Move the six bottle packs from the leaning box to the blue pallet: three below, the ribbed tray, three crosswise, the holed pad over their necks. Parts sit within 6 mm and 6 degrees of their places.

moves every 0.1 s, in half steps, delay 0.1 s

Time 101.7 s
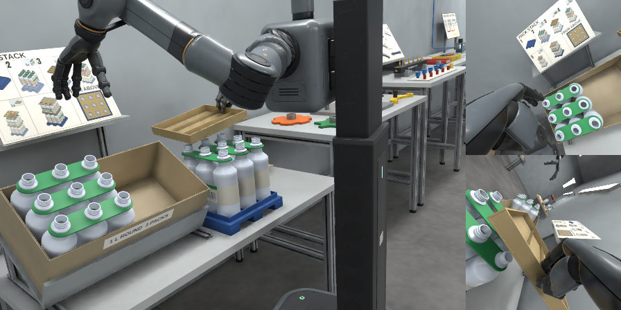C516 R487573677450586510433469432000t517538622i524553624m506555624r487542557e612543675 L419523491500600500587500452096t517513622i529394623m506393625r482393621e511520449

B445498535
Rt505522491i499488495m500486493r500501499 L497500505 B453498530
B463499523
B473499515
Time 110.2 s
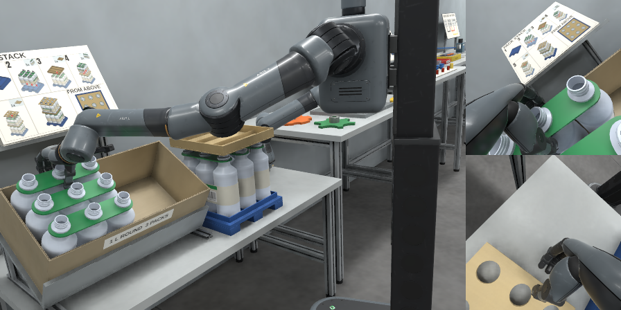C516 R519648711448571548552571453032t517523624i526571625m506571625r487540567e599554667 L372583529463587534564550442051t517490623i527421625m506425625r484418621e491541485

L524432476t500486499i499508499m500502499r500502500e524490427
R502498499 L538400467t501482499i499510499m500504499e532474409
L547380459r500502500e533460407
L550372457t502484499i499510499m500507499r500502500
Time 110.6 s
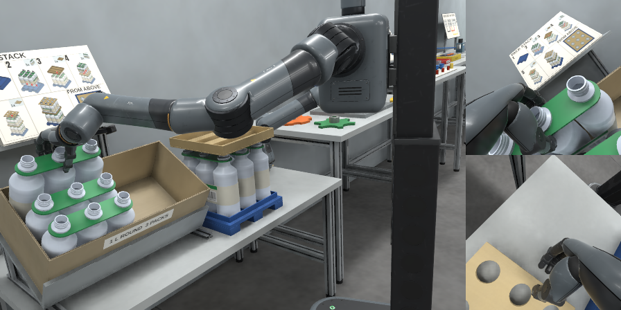C516 R519648711448571548552571453032t517523624i526571625m506571625r487540567e599554667 L378566523463587533564550442046t516486623i526423625m506425624r484419621e495538471

L547376462t501485498i499511498r500503500
R501500502 L536398471
L526428478t501486498i499511499m500505499r500502500
L514462488t502486498m500505499r500503499
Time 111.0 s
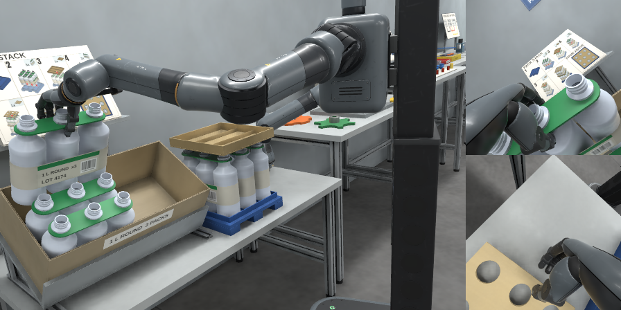C516 R519648711448571548552571453032t517523624i526571625m506571625r487540567e599554667 L387543515463587533564550442039t516482623i526426624m506429624r485422621e502528456

hold
L499496498
hold
L503496503
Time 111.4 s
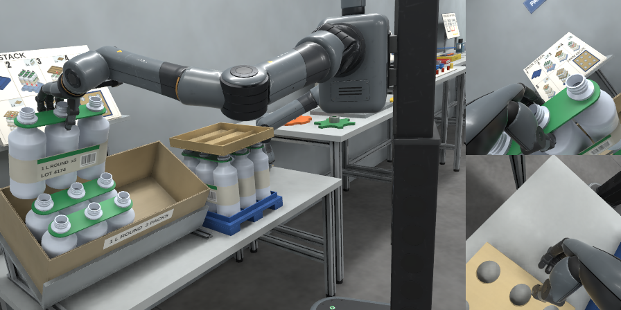C516 R519648711448571548552571453032t517523624i526571625m506571625r487540567e599554667 L388540514463587534564550442038t517483623i526426625m506430624r485423620e503526454

L515492527499500498500
L527484556496498495500
R500500500 L539476585493498495500
L551472604489500494500
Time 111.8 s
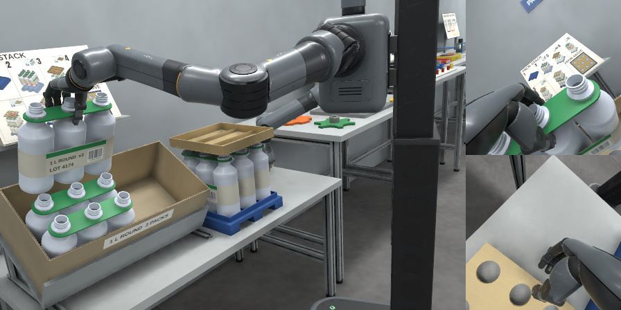C516 R519648711448571548552571453032t517523624i526571625m506571625r487540567e599554667 L392538522465588531566547441038t517483623i526426625m506430624r485423620e503525454

L559472613488500492500
L562472613491500492500
L567474611489500491500e471492536
L572478607488500492500e467488542
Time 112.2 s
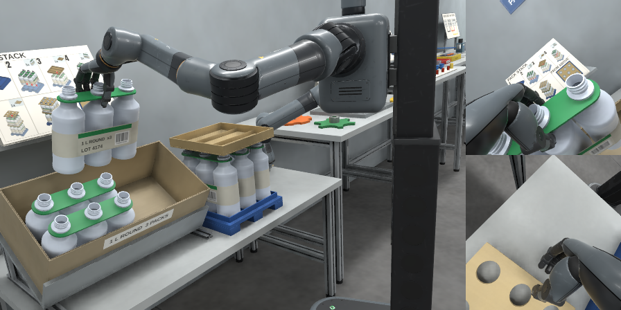C516 R519648711448571548552571453032t517523624i526571625m506571625r487540567e599554667 L405532547471593524568538438038t517483623i526426625m506430624r485423620e499524459

L579480603486500491500
L584482599488500489500
L587482597486500491500
L590486594485500489500
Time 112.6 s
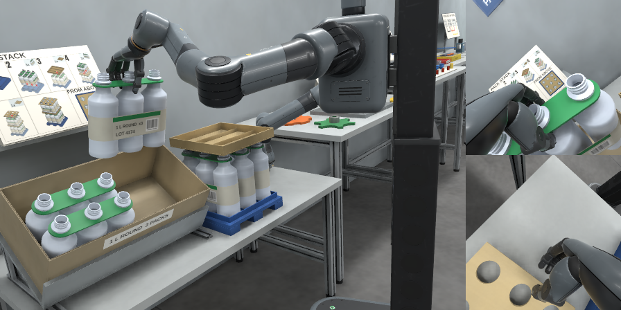C516 R519648711448571548552571453032t517523624i526571625m506571625r487540567e599554667 L423528569478597514571526435038t517483623i526426625m506430624r485423620e492522469

L593486589486498491500
L599486586488500492500
L602488581491500492500e478478572
L604488574493500495500
